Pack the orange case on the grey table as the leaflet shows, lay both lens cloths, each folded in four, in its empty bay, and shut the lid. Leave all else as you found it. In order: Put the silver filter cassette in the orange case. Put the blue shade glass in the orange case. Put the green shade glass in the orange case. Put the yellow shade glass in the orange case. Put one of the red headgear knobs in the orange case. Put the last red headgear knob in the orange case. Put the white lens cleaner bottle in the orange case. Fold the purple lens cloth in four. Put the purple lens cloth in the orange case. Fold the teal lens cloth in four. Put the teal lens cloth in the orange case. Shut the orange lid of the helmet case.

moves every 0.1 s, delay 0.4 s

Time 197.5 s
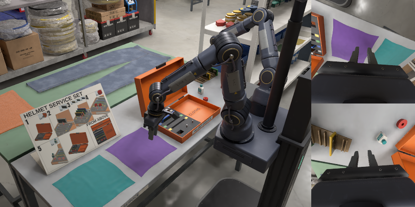C533 R581717680476597507471499404028e644614636 L496705491491599504455500411025e563598486

R529497549501515500500
R527498548501515500500
R526499545500514500500
R521504536500511500500
R513513523501507500500
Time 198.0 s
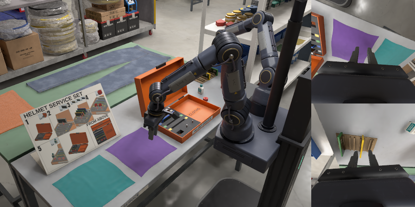C533 R597716709479597514443500418031e647621644 L496705491491599504455500411025e563598486

R506514511
R502507504
hold
hold
hold
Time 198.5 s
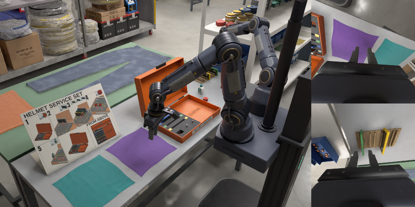C533 R606719725482597517430500428031e646629650 L496705492491599504455500411025e563598486

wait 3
R500499498
hold
hold
R500499499
hold
R500501499
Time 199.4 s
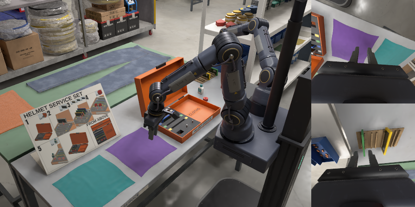C533 R606720726482597517430500428031e646631651 L496705491491599504455500411025e563598486

R498509501500501500500
R496518503
R495526505
R495530506
R495528505
R496521503500500500500
R499511501
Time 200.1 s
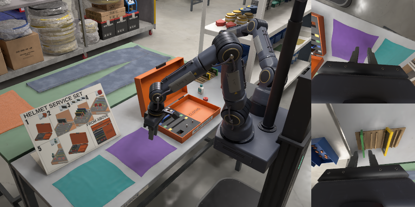C533 R604724726482597517430500429031e645633652 L496705491491599504455500411025e563598486

hold
R501499499
R500499499500500500469
hold
hold
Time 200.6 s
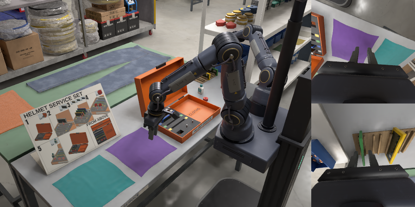C533 R602737729482597517430500429031e642642657 L496705492491599504455500411025e563598486

hold
hold
hold
hold
hold
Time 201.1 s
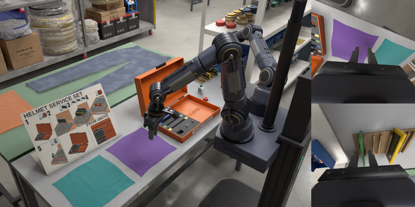C533 R602737729483597517430500429021e641642657 L496705491491599504455500411025e563598486

R501486500
R501472499
R499457496500499500500
R497451489500497500500
R491460474500493500500
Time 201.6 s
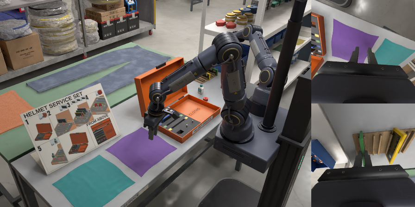C533 R602737729483597517430500429007e641642656 L496705491491599504455500411025e563598486

R486477458500489500500
R483489448500486500500
R482497446499486500500e508478481
R481500445499485500500e507482483
R481501445500485500500e504483484
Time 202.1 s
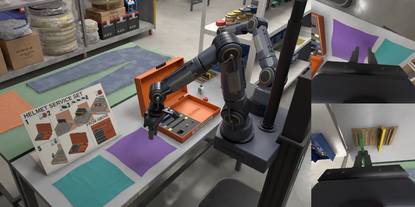C533 R599716721481597516435500424007e644630650 L496705491491599504455500411025e563598486

R480500447500485500500
R478500446499485500500
R478500448499485500500
R477500447500485500500
R476500448500485500500
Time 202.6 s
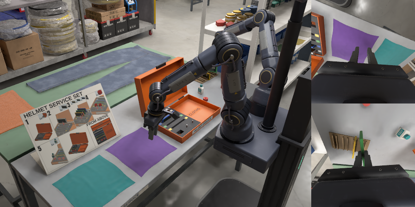C533 R589715692478597511458500409007e648617639 L496705491491599504455500411025e563599486

R475500449500486500500
R474500448500485500500
R474500449500485500500
R474500450499486500500
R474500451499486500500
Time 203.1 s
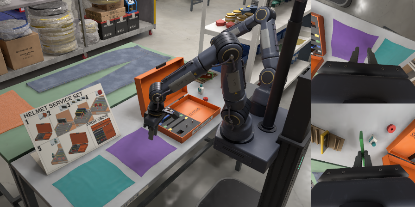C533 R577716664476597504485500401007e646611632 L496705491491599504455500411025e563598486

R472500450499485500500
R472500451500485500500
R472500450500485500500
R472499449500485501500
R473499452500486501500
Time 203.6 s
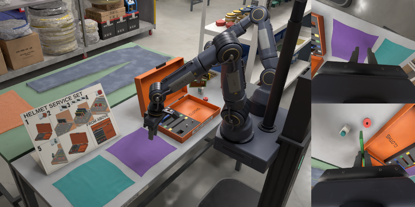C533 R562716637476597497511500401007e637609628 L496705491491599504455500411025e563598486

R472500451500485501500
R472500450500485500500
R473500451500485500500
R472500451499485500500
R473500451499485500500
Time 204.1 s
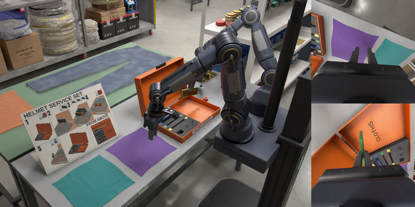C533 R545716608478597490541500409007e620612623 L496705491491599504455500411025e563598486

R473500452500486501500
R474501454500487501500
R478508461500488501500
R483517469500490501500
R491523483
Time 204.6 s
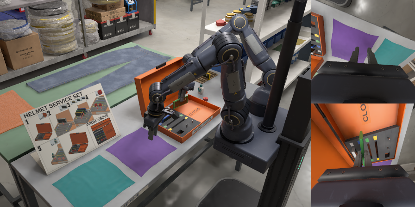C533 R530717581482597484565500424007e603618614 L496705491491599504455500411025e563598486

R498523494499498500500
R502514501
hold
hold
hold
